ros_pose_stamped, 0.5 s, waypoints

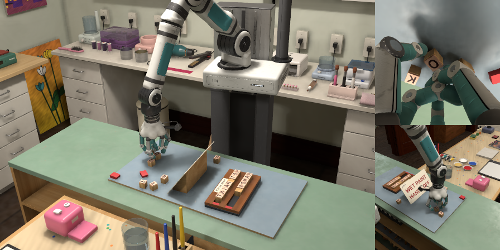R 484 -200 38, -1 0 -100, 82 -57 0, 30, tips 0 -37 147, -14 4 118, 10 13 148, -9 13 146, 20 7 91. Base. Camera 1795 496 927, -82 -34 -46, -37 93 -4
pose: {position: {x: 0.4844, y: -0.2000, z: 0.0378}, orientation: {x: -0.887, y: -0.462, z: 0.004, w: 0.000}}
gripper: {position: 0.0300}
thumb: {thumb_x: 0.0000, thumb_y: -0.0367, thumb_z: 0.1466}
index: {index_x: -0.0139, index_y: 0.0042, index_z: 0.1184}
middle: {middle_x: 0.0096, middle_y: 0.0132, middle_z: 0.1478}
ring: {ring_x: -0.0092, ring_y: 0.0132, ring_z: 0.1464}
little: {little_x: 0.0199, little_y: 0.0070, little_z: 0.0914}
base: {forward: 0.0000, left: 0.0000, turn_left: 0.000}

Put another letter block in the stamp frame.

pose: {position: {x: 0.4843, y: -0.2002, z: 0.0372}, orientation: {x: -0.887, y: -0.462, z: 0.003, w: 0.000}}
gripper: {position: 0.0237}
thumb: {thumb_x: 0.0000, thumb_y: -0.0315, thumb_z: 0.1481}
index: {index_x: -0.0167, index_y: 0.0053, index_z: 0.1148}
middle: {middle_x: 0.0070, middle_y: 0.0101, middle_z: 0.1474}
ring: {ring_x: -0.0082, ring_y: 0.0112, ring_z: 0.1464}
little: {little_x: 0.0196, little_y: 0.0066, little_z: 0.0930}
base: {forward: 0.0000, left: 0.0002, turn_left: 0.000}
